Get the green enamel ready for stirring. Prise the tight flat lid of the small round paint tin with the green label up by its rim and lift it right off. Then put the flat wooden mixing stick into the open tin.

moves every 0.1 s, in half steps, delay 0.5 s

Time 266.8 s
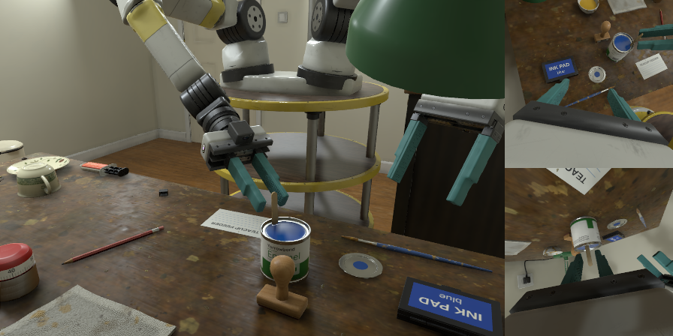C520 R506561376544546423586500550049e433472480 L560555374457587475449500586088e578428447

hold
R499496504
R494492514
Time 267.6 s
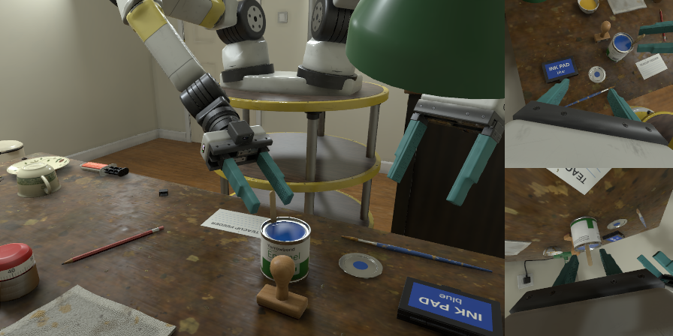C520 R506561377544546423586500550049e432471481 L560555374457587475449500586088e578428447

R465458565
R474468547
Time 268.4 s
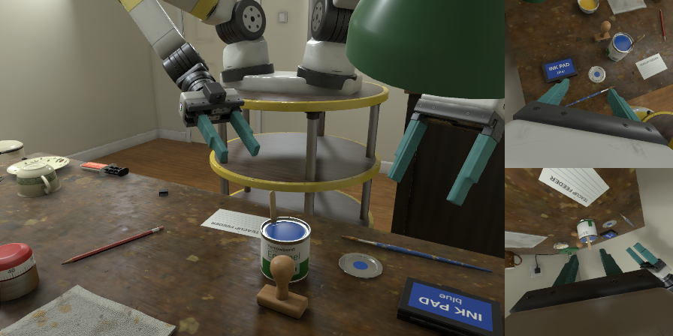C520 R493547400544547423587501550049e420454500 L560555374457587475449500586088e578428447

hold
hold
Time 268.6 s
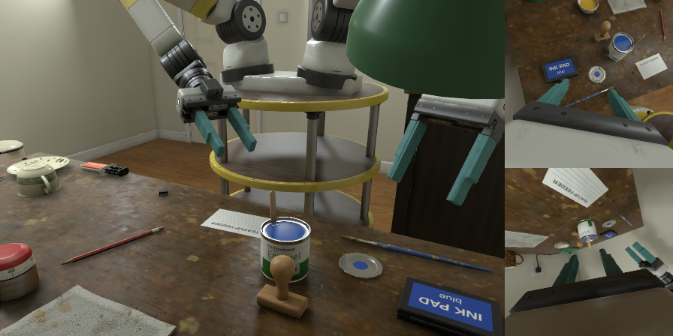C520 R492546400544547423587501550049e419454500 L560555374457587475449500586088e578428447

hold
hold
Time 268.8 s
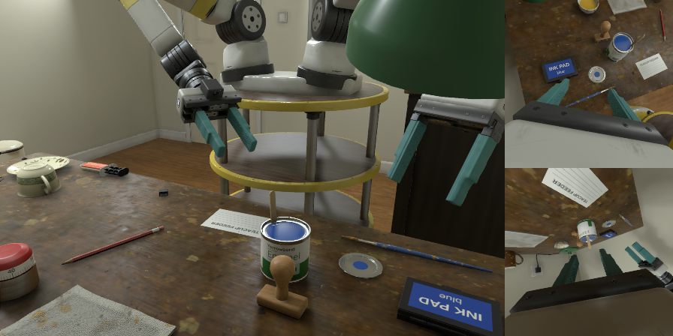C520 R493546400544547423587501550049e419454500 L560555374457587475449500586088e578428447

hold
hold
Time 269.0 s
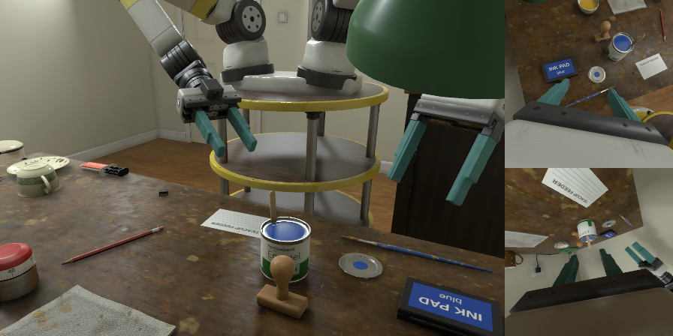C520 R493546400544547423587501550049e419454500 L560555374457587475449500586088e578428447

hold
hold
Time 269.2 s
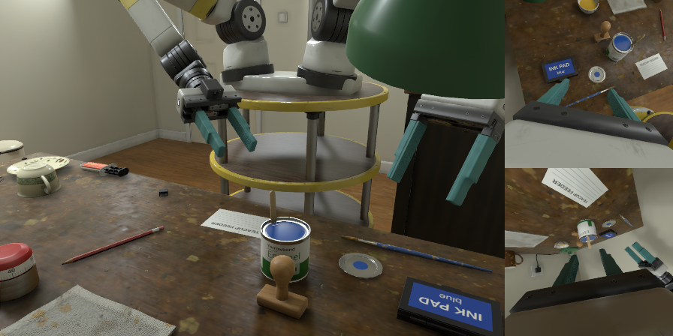C520 R493546400544547423587501550049e419454500 L560555374457587475449500586088e578428447

hold
hold
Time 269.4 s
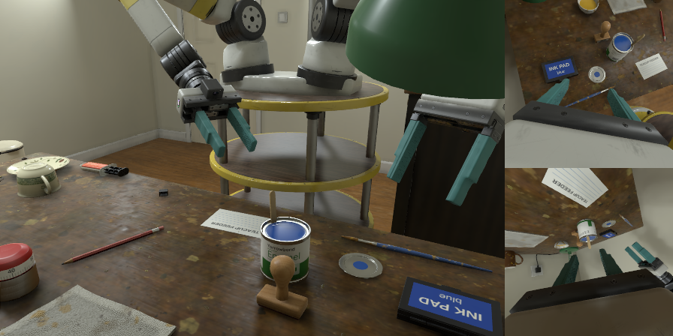C520 R493546400544547423587501550049e419454500 L560555374457587475449500586088e578428447

done
